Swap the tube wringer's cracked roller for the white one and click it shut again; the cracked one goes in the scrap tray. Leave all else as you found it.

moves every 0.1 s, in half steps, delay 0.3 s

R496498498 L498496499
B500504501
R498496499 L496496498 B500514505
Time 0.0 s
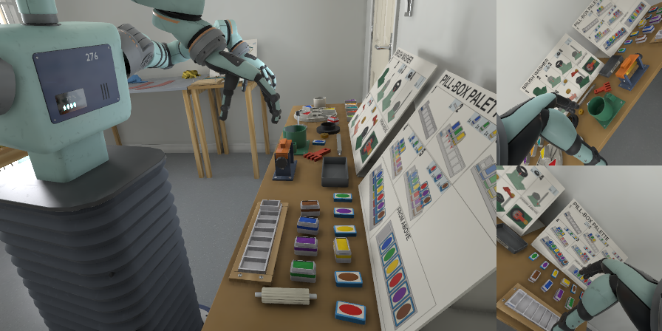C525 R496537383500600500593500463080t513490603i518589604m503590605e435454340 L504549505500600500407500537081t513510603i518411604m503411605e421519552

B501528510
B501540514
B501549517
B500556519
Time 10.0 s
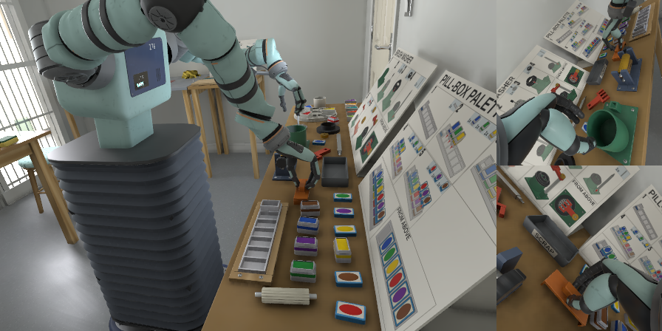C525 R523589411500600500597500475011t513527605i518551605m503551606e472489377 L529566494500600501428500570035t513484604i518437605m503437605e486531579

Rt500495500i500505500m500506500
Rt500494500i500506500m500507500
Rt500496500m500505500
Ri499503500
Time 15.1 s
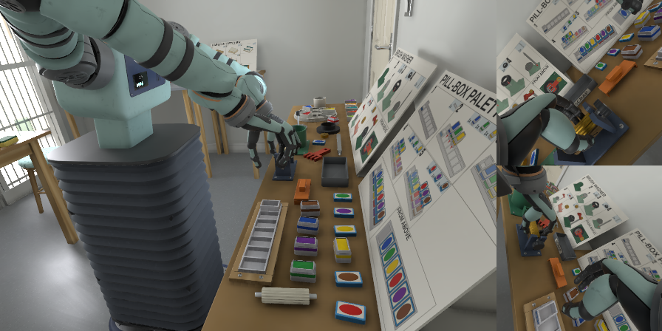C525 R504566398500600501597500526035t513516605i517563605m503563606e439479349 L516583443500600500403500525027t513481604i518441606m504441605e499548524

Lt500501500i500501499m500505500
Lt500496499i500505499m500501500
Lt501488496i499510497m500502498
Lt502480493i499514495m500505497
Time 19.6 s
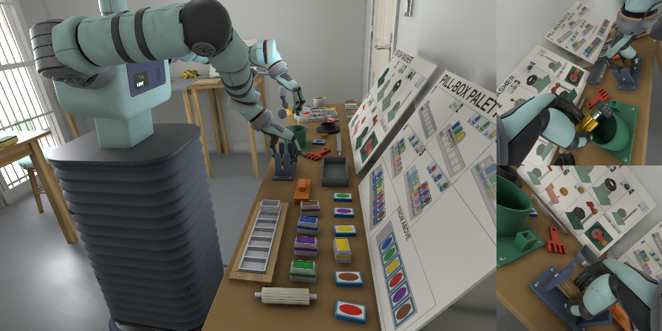C525 R517588447500600500597500475026t513520604i517559605m503559605e481499394 L529566495500600499429500570017t513476604i518446606m503445605e486530580

R497496496 L496496498
L496496495
R497498496
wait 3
Rt500504500i500496500m500496500
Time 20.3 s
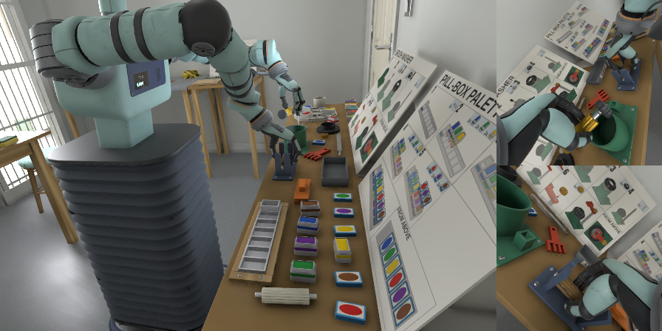C525 R517588446500600500597500475026t513520604i517559605m503559605e481499394 L529566494500600500429500570017t513476604i518446606m503445605e486530580

hold
Ri500495500m500496500
Rt500503500i500495500m500496500
Rt500499500i500499500m500501500
Rt500507499i500496499m500499500
Rt501515496i500492497m501497498
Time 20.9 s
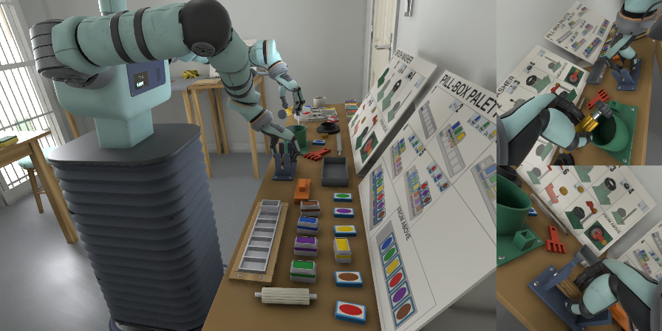C525 R517588446500600500597500475020t513523604i517556605m503556605e481499394 L529566495500600500429500570017t513476604i518446606m503445605e486530580

Rt502520494i500488496m501494498
R496490498
R498478499t502519494i499487496m500493498
R498462499
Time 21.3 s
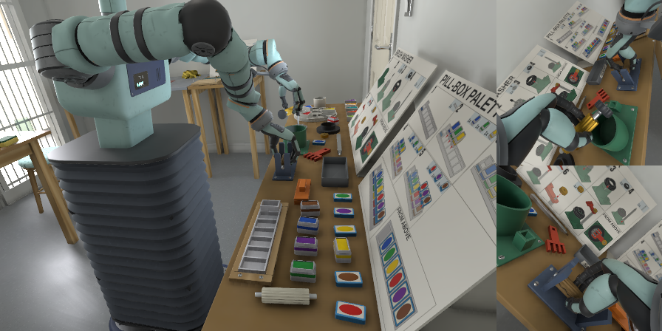C525 R517588446500600500597500475017t513524604i518554605m504555605e481499394 L529566495500600500429500570017t513476604i518446606m503445605e486530580

R496448500
R496444500t502519493
R498450499
R498464499
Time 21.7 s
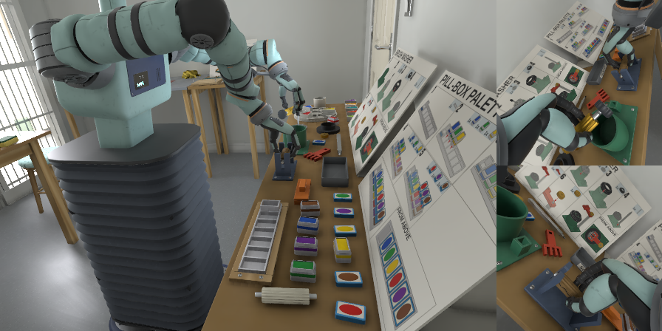C525 R517581446500600500597500475017t513525604i517554605m504554605e480493393 L529566494500600499429500570017t513476604i518446606m503445605e486530580

R496482498
hold
hold
R517496489t502518494
